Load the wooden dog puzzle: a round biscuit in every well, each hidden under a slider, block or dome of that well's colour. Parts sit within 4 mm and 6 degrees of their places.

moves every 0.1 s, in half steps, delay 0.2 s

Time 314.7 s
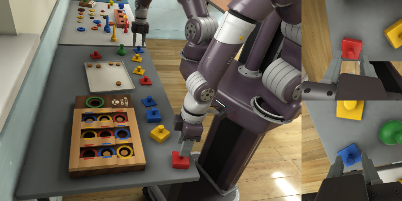C536 R500635571500600499401500485040e526530527 L542629371500600500499500600040e567507377

hold
hold
hold
R503500499
R504502500
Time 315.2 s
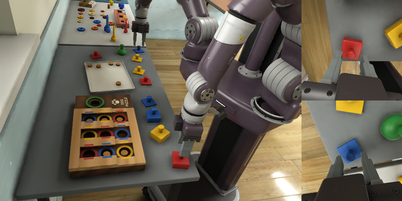C536 R500635573500600500401500485040e526532528 L542629370500600500499500600040e567507377

R506508501
R504514500
R503518499
R501520498
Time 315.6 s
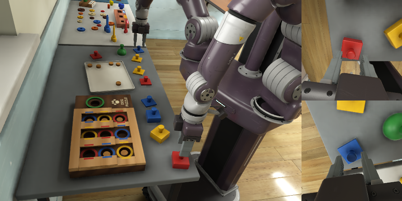C536 R501636574500600500401500485040e526532529 L542629370500600500499500600040e567507377

R501516498
R501508498
hold
hold
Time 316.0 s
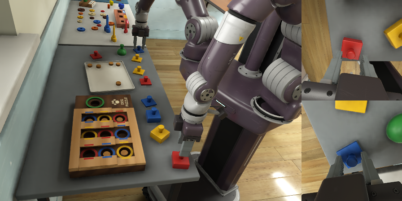C536 R501640574500600500401500485040e526535530 L542629370500600500499500600040e567507377

R501498498500500500470
hold
hold
hold
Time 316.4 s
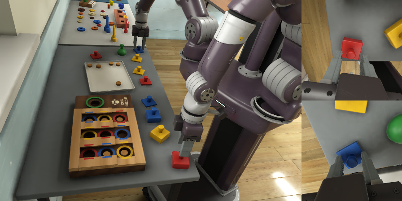C536 R501641574500600500401500485025e525535530 L542629370500600500499500600040e567507377

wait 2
R501488498
R502474497
R501448487
R500428472
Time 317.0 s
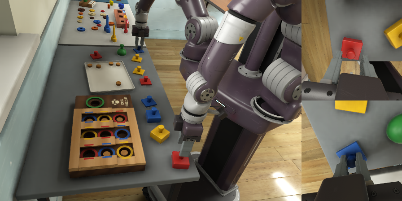C536 R501640574500600500401500485019e526535530 L542629370500600500499500600040e567507377

R498428446500502500500
R495442424500504500500
R494466405500506500500
R494486393500506500500
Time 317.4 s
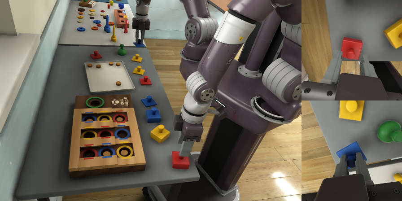C536 R501627567500600501401500486019e527523523 L542629370500600500499500600040e567507377

R495498387498506499500
R496498385498506499500
R496498385499506502500
R496498385499506502500
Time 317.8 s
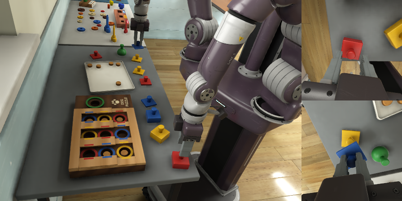C536 R499623545500600502400500491019e527513509 L542629370500600500499500600040e567507377

R495498387500506500500
R493498386500504500500e489478446 Le502500501
R493500386497504501500
R495500387499506502500
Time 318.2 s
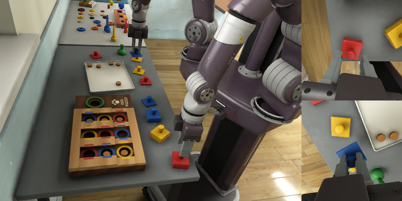C536 R497623521499600503400499495019e527507496 L542629370500600500499500600040e567507377

R496500385500506500500
R495498387500506500500
R495498387497506501500
R495500387497506501500
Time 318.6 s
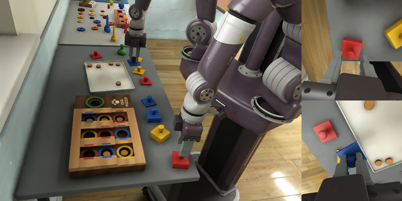C536 R495623497499600504400499499019e525504483 L542629370500600500499500600040e567507377

R495500387499506502500
R495500387500506500500
R495498387498506499500
R493500386497506501500
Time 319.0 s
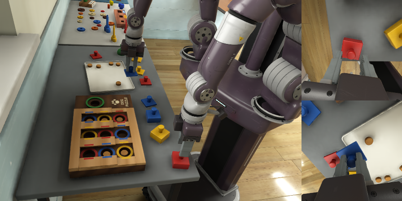C536 R494623472498600505400498504019e524503469 L542629370500600500499500600040e567507377

R493500386499506502500
R495500387499506502500
R495500387498506499500
R495500387498506499500
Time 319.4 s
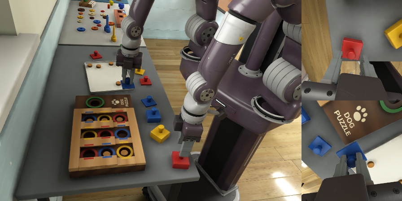C536 R492623448498600506400497508019e524505455 L542629370500600500499500600040e567507377

R493504390499504502500
R495510399499504502500 L502498501
R497516416497504501500
R497518436497504501500
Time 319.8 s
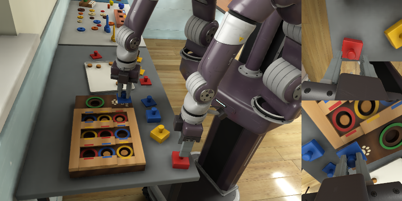C536 R490623424498600507401497512019e523509442 L542629370500600500499500600040e567507377

R498514462
R499506481
R501502494500500500500
hold
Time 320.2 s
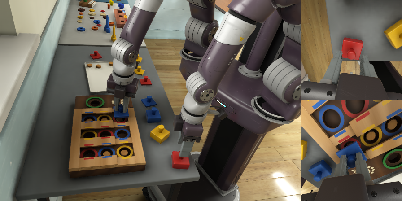C536 R489627410498600506401497515019e521514434 L542629370500600500499500600040e567507377

hold
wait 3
R501498503
hold
hold
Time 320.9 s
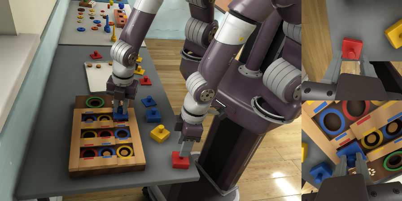C536 R489627409498600506401497515019e521515433 L542629370500600500499500600040e567507377

hold
R500500500
R500504500497500501500
R500508500
R500510500
R501508498
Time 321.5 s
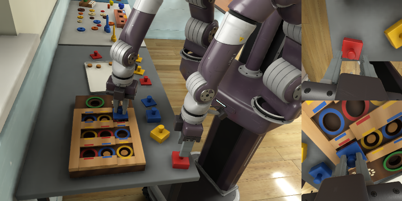C536 R489628409498600506401497515019e521515433 L542629370500600500499500600040e567507377

R500508496
R501508498497500498500
R502508501492500498500
R502506504489500499500
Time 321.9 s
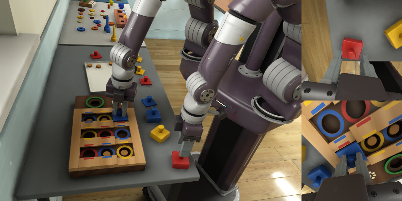C536 R489630408498600505401497515019e520516432 L542629370500600500499500600040e567507377

R502504504491500500500
R499500502
R496498500
R494498499
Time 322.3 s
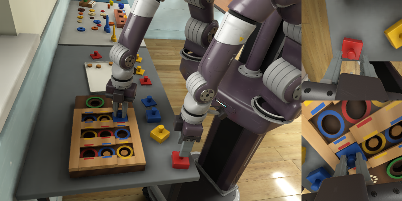C536 R489632409499600499401499515019e518517433 L542629370500600500499500600040e567507377

hold
hold
hold
R496498500
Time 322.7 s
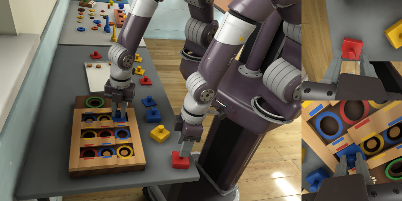C536 R488632408499600499401499515019e518517434 L542629370500600500499500600040e567507377

R485498498
R465500494
R444500489
R424498484
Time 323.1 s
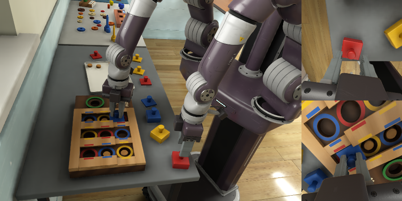C536 R485632408499600499401499515019e517518433 L542629370500600500499500600040e567507377

R416498482
R427498484
R444498489
R469496494
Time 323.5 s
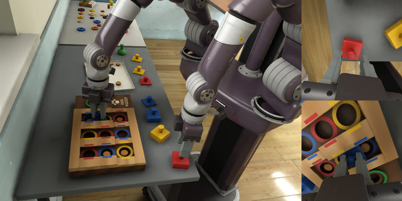C536 R468632404500600499401500515019e509524433 L542629370500600500499500600040e567507377

R489496499499500502513
R498498499
R500498500
hold
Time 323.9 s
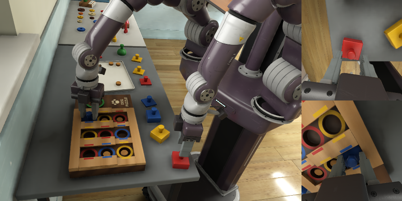C536 R462632403499600499401499515032e505528432 L542629370500600500499500600040e567507377

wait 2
R502496501
R502490501
R502476501
R502466505
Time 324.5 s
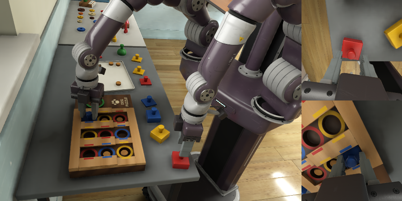C536 R462631403499600499401499515032e505528432 L542629370500600500499500600040e567507377

R499462522
R496464544500496500500
R495476570501492498500
R492488592501492498500
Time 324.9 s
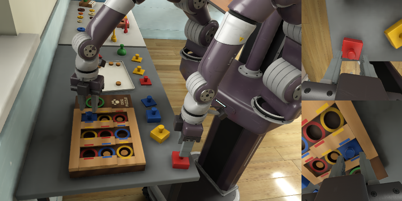C536 R462624406499600498401499514032e507524435 L542629370500600500499500600040e567507377

R490498602500490500500
R491506605500490500500
R493512606500490500500
R491516605502490501500
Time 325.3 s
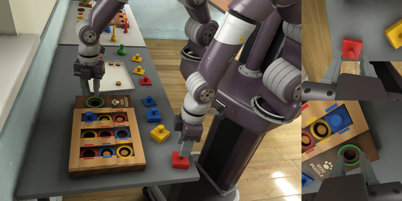C536 R460623426499600498400499507032e507518445 L542629370500600500499500600040e567507377

R491520605503490499500
R491520605503490499500
R491520605502490501500
R491522605502490501500
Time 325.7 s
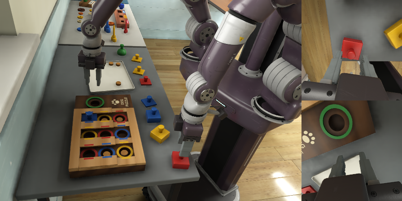C536 R457627449500600498400500500032e504518457 L542629370500600500499500600040e567507377

R491522605502490501500
R491522605502490501500
R491522605502490501500
R491522605502492501500
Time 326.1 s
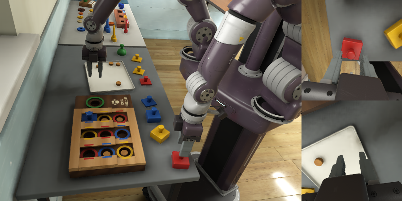C536 R455632472500600498400500492032e501521470 L542629370500600500499500600040e567507377

R491520605503492499500
R492518603503490499500
R491516596502490501500
R492512583502492501500
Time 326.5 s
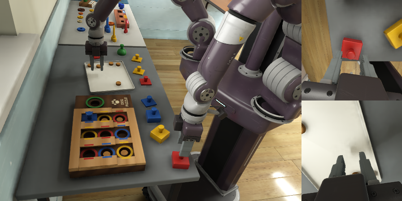C536 R453636495501600499401500485032e498527483 L542629370500600500499500600040e567507377

R496506555
R499502530503498502500
hold
R501498503
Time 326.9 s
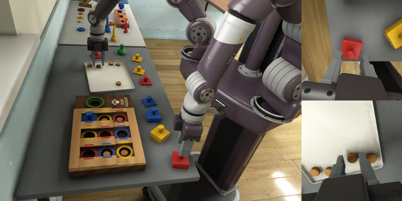C536 R452639511500600499402500481032e497532493 L542629371500600500499500600040e567507377

hold
hold
hold
hold
R504498498
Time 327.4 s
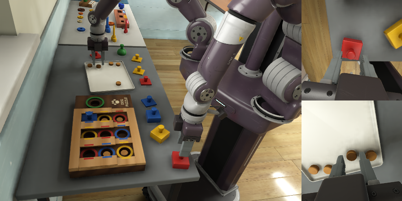C536 R451639512500600500402500480032e497532493 L542629370500600500499500600040e567507377

hold
R502496497
hold
hold
hold
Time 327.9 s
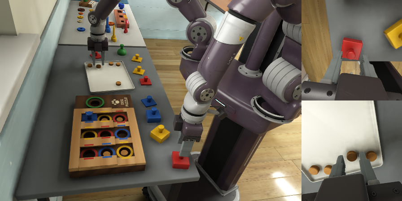C536 R451639511500600500402500480032e497532493 L542629370500600500499500600040e567507377

R502506501
R503514502
R503514499
R503506499
hold
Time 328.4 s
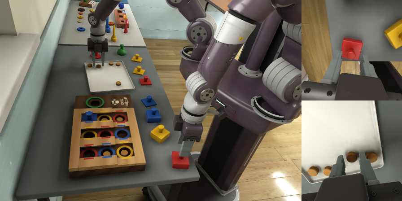C536 R452641511500600500402500480032e496533493 L542629370500600500499500600040e567507377

R503498499
R500498500500500500487
hold
hold
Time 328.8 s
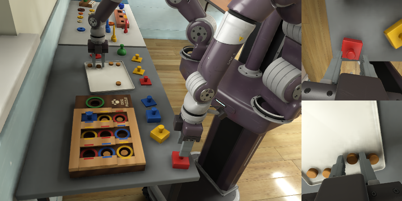C536 R452642511500600500402500480032e496534494 L542629370500600500499500600040e567507377

R503498499
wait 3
R503494499
R503486499
R503478495
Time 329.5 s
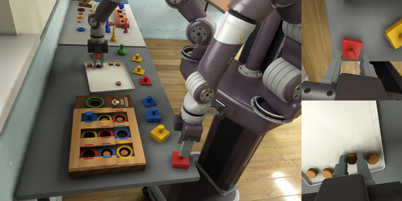C536 R451642511500600500402500480023e496534494 L542629370500600500499500600040e567507377

R504470477
R507464456
R510460430
R513458408
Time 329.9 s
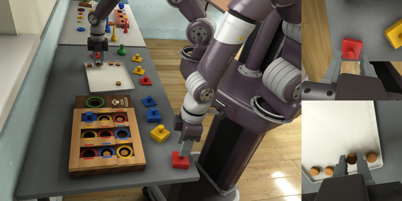C536 R452638509500600500402500480023e497531492 L542629370500600500499500600040e567507377

R516458399
R515458396
R515458396
R515458396
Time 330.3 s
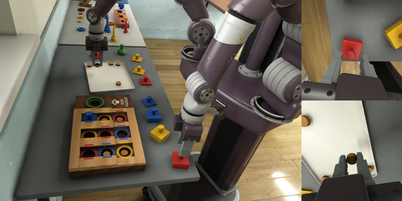C536 R454630491500600501402500480023e501522481 L542629370500600500499500600040e567507377

R514460395
R515464393
R515470393
R514478395
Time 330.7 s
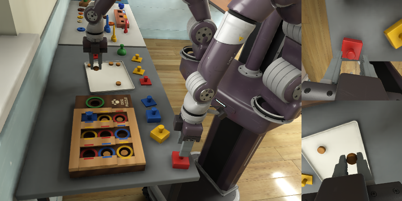C536 R456621468500600501402500480023e506515468 L542629370500600500499500600040e567507377

R515488396
R514496395
R514498395
R514498395
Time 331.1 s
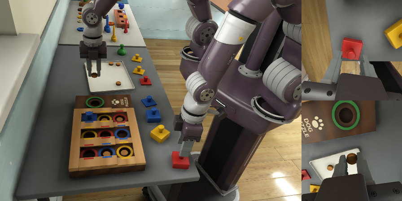C536 R459616445500600501402500480023e509512457 L542629370500600500499500600040e567507377

R514498395
R514500395
R515502393499500502500
R515506393
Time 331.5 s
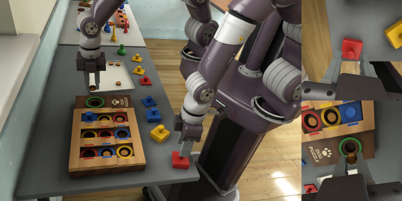C536 R462616423500600500402500480023e510515445 L542629370500600500499500600040e567507377

R514520395
R513536399
R512552415
R508562433
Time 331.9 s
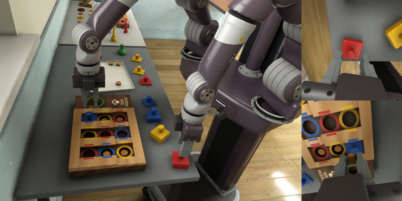C536 R464618400499600501402500480023e510521432 L542629370500600500499500600040e567507377

R505560459
R503550483
R502532497
R502516501
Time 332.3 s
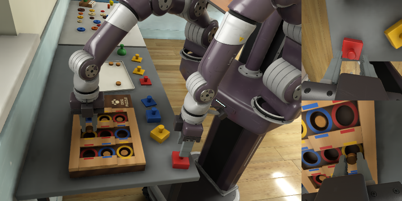C536 R466631385500600501402500480023e508533422 L542629370500600500499500600040e567507377

R502508501
R502504501500500500510
R500500500500500500505
hold
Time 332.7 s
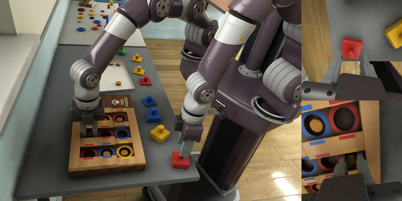C536 R466636384499600500402499480023e508537421 L542629370500600500499500600040e567507377

hold
hold
R502500501
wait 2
R502494501
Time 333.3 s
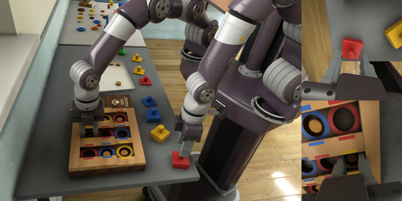C536 R466636384499600500402499480028e507537421 L542629370500600500499500600040e567507377

R501486503
R502468504
R503452511
R504440537500508500500
R505436565500516500506
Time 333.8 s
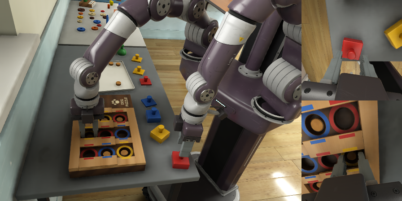C536 R466633384499600500402499480028e508535422 L542629370500600500499500600040e567507377

R505446588500522500500
R507464601500524500500
R507480605501524498500
R509492606501524498500
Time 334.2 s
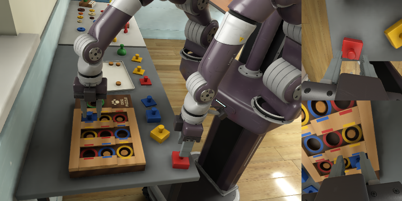C536 R467621397499600499400499490034e511522431 L542629370500600500499500600040e567507377

R509498606503526499500
R509498606503526499500
R509498606503524499500
R509498606503524499500
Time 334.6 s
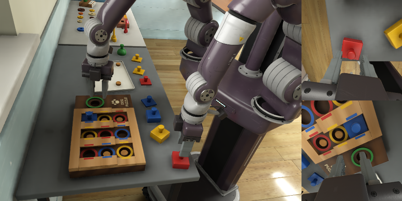C536 R468618419499600499400499509034e513513444 L542629370500600500499500600040e567507377

R507500605500526500500
R509506606501526498500
R509512606503524499500
R507518605503524499500
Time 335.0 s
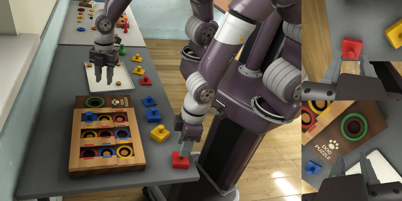C536 R470618442499600499404500527034e515509456 L542629370500600500499500600040e567507377

R507526605502526501500
R509532606502526501500
R509534606503526499500
R510534604503524499500
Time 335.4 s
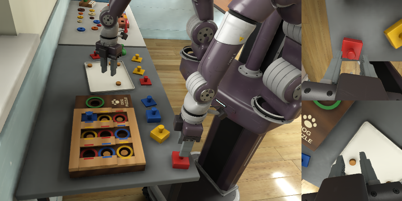C536 R471622465499600499411500545034e513510467 L542629370500600500499500600040e567507377

R510536604503524499500
R509536606502526501500
R509534606502526501500
R507530605503524499500
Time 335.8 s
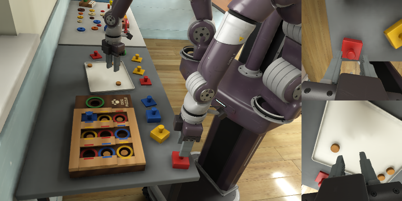C536 R473630488500600499420501560034e510515480 L542629370500600500499500600040e567507377

R508526603503524499500
R509520597502524501500
R507510573502518501500
R506504547504510500500
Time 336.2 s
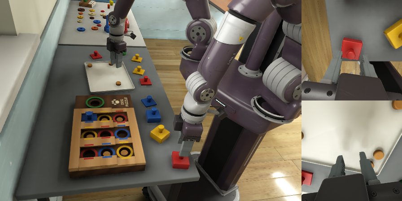C536 R474637510500600499433501574034e508521494 L542629370500600500499500600040e567507377

R503500523504506500500
hold
R502498501500500500500
hold
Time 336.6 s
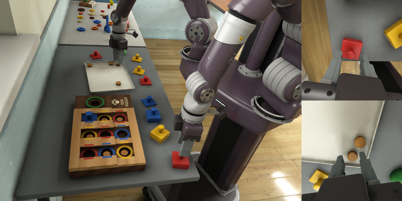C536 R475639522500600500440500580034e509524501 L542629370500600500499500600040e567507377

hold
R503508499
R503516499
R503514499
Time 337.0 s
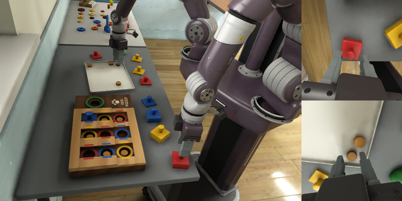C536 R475639522500600500440500580034e508524501 L542629370500600500499500600040e567507377

R501506498
R501502498
hold
hold
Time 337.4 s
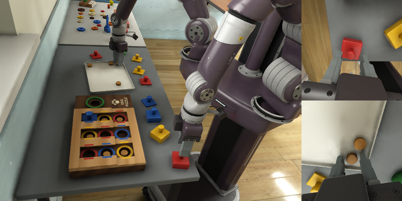C536 R475642522500600500440500580034e507526501 L542629370500600500499500600040e567507377

R503496499500500500486
R503498499
hold
hold
